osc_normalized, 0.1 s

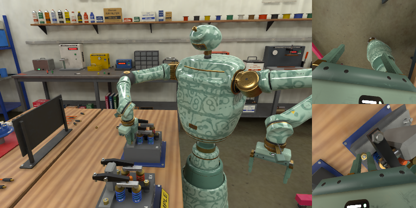R 480 -151 130, -15 -15 -98, -92 -34 20, 17. L 223 431 136, 0 -1 -100, 30 -95 1, 110. Base. Camera 946 608 661, -61 -71 -35, -76 65 -1

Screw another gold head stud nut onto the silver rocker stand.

[0.000, 0.000, 0.000, -0.041, -0.042, -0.299, 0.80, 0.000, 0.000, 0.000, 0.000, 0.000, 0.000, -1.00, 0.000, 0.000, 0.000]
